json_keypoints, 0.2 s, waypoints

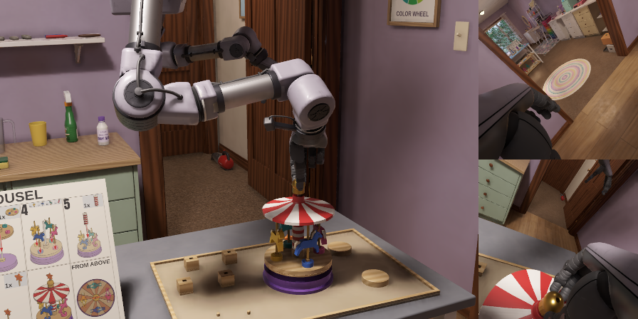R 318 -284 236, -1 -1 -100, 10 99 -1, 22, tips 14 27 124, 22 65 125, 5 63 125, -11 40 63, -27 38 57. L 359 351 311, 7 -1 -100, -100 -2 -7, 96, tips 15 12 123, 26 -105 124, 5 -106 125, -16 -106 122, -40 -102 103. Base. Camera 140 -1402 612, 4 96 -28, 100 -5 -2
{"right": {"points": [319.0, -282.9, 356.2, 315.9, -304.5, 236.4, 320.2, -262.9, 236.0], "thumb": [14.0, 27.5, 124.0], "index": [22.1, 65.3, 125.2], "middle": [5.0, 63.4, 124.9], "ring": [-11.3, 39.9, 63.5], "little": [-27.2, 38.0, 56.8]}, "left": {"points": [350.5, 351.6, 430.4, 301.6, 350.0, 306.5, 417.3, 351.9, 315.1], "thumb": [15.0, 12.0, 123.1], "index": [25.9, -105.4, 124.4], "middle": [5.0, -106.2, 125.3], "ring": [-16.1, -106.3, 121.7], "little": [-39.7, -102.0, 103.2]}, "base": [0.0, 0.0, 0.000]}

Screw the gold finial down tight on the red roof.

{"right": {"points": [317.2, -283.3, 354.2, 306.2, -291.0, 234.2, 328.4, -275.4, 234.2], "thumb": [16.7, 45.4, 119.0], "index": [21.1, 55.2, 123.1], "middle": [5.0, 56.3, 122.8], "ring": [-11.4, 39.9, 58.7], "little": [-27.2, 38.0, 54.8]}, "left": {"points": [351.5, 351.7, 430.7, 301.1, 350.1, 307.3, 416.9, 352.2, 314.6]}, "base": [0.1, 0.0, 0.001]}
